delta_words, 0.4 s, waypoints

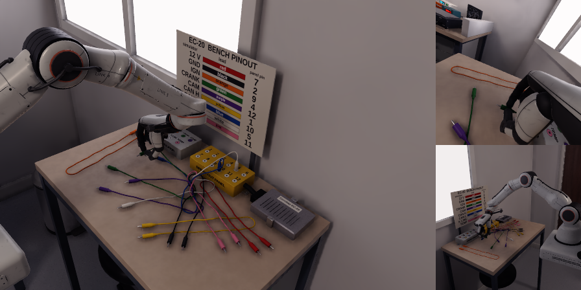R -201 739 996, -24 97 -1, -59 -14 80, 0, tips 25 53 154, 26 79 156, 9 64 88, -14 61 79, -32 60 71. Base. Camera 778, 4 57 82, 100 -6 0

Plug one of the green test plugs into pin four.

R right 47 up 45 near 10 tipaway 21 cw 12 tipright 5t503518490i503483490m500500500r500500500l501500500 B500500500
